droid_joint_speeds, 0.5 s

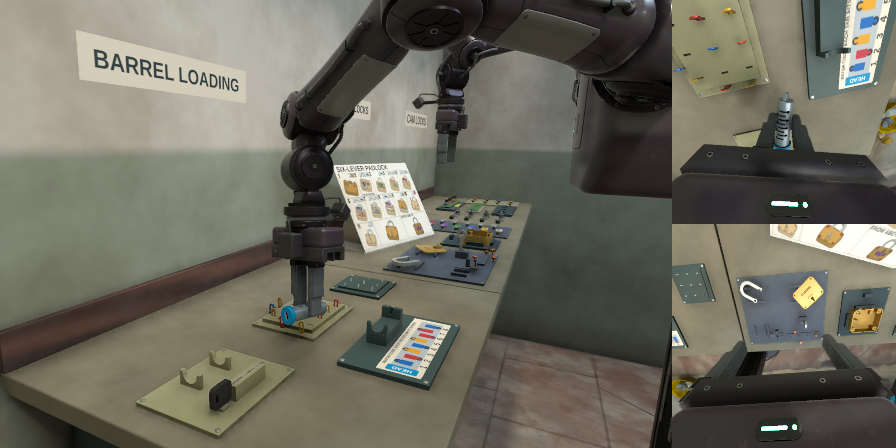R joints -18 132 24 117 -70 35 139, 417 -316 286, 0 0 -100, 0 -100 0, 110. L joints 101 46 -122 91 -75 6 27, 485 312 77, -9 13 -99, -95 28 13, 21. Torso joints 786. Base. Camera 185 856 325, 42 -89 -19, -90 -43 3

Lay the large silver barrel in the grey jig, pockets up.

[-0.01, 0.01, 0.00, -0.01, 0.01, 0.00, 0.00, 0.00, -0.03, 0.58, 0.10, 1.21, 0.38, -0.92, 0.98, 1.00, 0.001, 0.000, 0.000, 0.000]
